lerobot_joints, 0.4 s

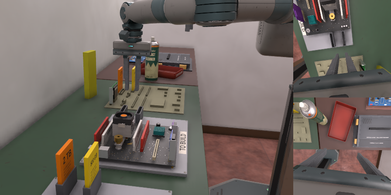R joints 103 59 -86 125 -76 99 -113, 475 -296 270, 0 0 -100, 0 -100 0, 128. L joints 90 62 -96 103 -92 84 -42, 575 411 111, -1 0 -100, 99 13 -1, 25. Torso joints 786. Base. Camera 266 1342 411, 25 -91 -33, -96 -27 3
{"right_j1.pos": 103.0, "right_j2.pos": 58.9, "right_j3.pos": -85.8, "right_j4.pos": 124.7, "right_j5.pos": -75.7, "right_j6.pos": 98.7, "right_j7.pos": -112.9, "right_grip.pos": 100, "left_j1.pos": 89.5, "left_j2.pos": 62.3, "left_j3.pos": -95.8, "left_j4.pos": 103.0, "left_j5.pos": -91.6, "left_j6.pos": 84.3, "left_j7.pos": -41.5, "left_grip.pos": 20, "t1.pos": 785.6, "forward.pos": 0.0, "left.pos": 0.0, "turn_left.pos": 0.0}

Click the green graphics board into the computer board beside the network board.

{"right_j1.pos": 103.3, "right_j2.pos": 58.9, "right_j3.pos": -85.7, "right_j4.pos": 124.6, "right_j5.pos": -75.4, "right_j6.pos": 98.9, "right_j7.pos": -112.9, "right_grip.pos": 100, "left_j1.pos": 90.6, "left_j2.pos": 47.7, "left_j3.pos": -96.6, "left_j4.pos": 89.9, "left_j5.pos": -89.8, "left_j6.pos": 83.8, "left_j7.pos": -40.1, "left_grip.pos": 20, "t1.pos": 782.7, "forward.pos": -0.1, "left.pos": 0.0, "turn_left.pos": 0.0}
